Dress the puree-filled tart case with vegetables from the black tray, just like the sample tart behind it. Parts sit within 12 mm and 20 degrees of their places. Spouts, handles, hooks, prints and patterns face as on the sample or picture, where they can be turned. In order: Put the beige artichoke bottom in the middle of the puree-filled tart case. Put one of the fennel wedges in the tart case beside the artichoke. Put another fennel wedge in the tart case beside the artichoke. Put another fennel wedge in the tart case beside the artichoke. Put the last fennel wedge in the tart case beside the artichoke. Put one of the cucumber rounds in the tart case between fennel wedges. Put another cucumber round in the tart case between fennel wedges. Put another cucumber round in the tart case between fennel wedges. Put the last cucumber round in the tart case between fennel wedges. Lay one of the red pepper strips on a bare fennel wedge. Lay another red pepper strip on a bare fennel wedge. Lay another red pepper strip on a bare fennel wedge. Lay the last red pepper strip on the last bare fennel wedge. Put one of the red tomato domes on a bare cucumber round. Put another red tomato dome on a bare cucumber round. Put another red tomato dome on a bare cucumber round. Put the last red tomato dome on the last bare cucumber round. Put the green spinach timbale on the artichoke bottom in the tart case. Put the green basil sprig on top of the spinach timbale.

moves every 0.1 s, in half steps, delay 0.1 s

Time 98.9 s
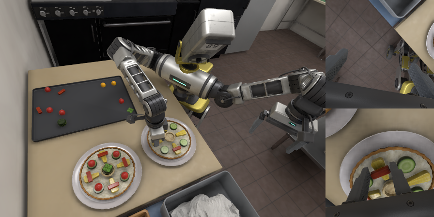C548 R512659347511599502479500598036e471598408 L600612326500600500416500555110e642587376

R500506500500500500511
hold
R500500500
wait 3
R500486500
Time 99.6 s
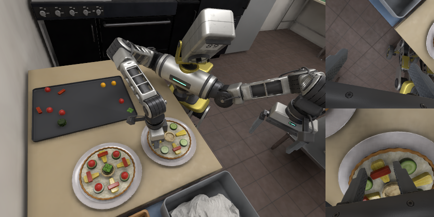C548 R512660347512599502479500598047e471598408 L600612326500600500416500555110e642587376

R497472500
R484458508500496500500
R465454521500492500476
R438466535498486501500
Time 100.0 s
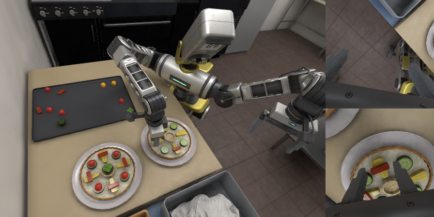C548 R511654347511599502478500598047e470597409 L601612325500600500416500555110e642587376

R417482548500482503500
R406494552500482503500e439492561
R404496553500482503500
R405498555500480503500
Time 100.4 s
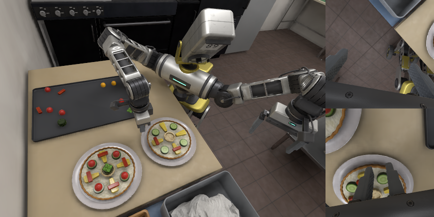C548 R494649357510599503467501594023e459594421 L600612325500600500416500555110e642587376

R404500553500480503500
R406500552500480503500
R406500552500480503500
R406502552500482503500
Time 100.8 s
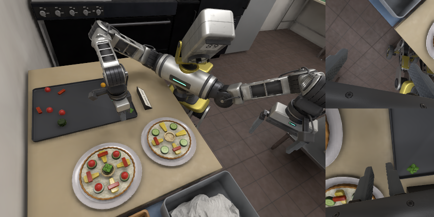C548 R474649369508600503453501588023e446596435 L600612326500600500416500555110e642587376

R404504553500482503500
R404506553500480503500e470520564
R406506552498480504500
R407506551498482504500
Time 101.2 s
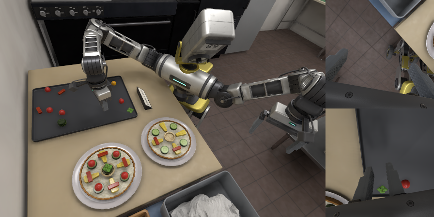C548 R453650380506600503440501580023e438601449 L600612326500600500416500555110e642587376

R407508554500482503500
R406508552500480503500
R406510552500480503500
R406512552500480503500e490524545
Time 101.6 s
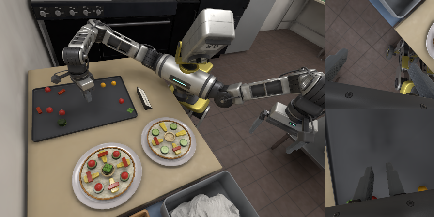C548 R432651392503600503429500571023e433608462 L600612326500600500416500555110e642587376

R406514552497482503500e493522542
R408514552497482503500e494524536
R411516550500480503500e495524528
R424518542500480503500e497518521
